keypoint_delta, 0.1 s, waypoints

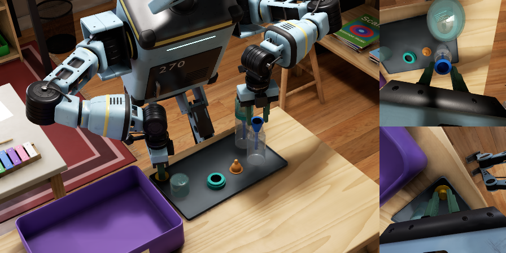R -156 1246 1269, 0 100 0, -14 0 99, 20. L 138 1101 1329, 1 100 0, 98 -1 19, 40. Base. Camera 1277, -4 64 76, 100 6 0

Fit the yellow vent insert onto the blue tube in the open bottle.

R499500501501500503503500494 L501501501494501497503500499 B500501500
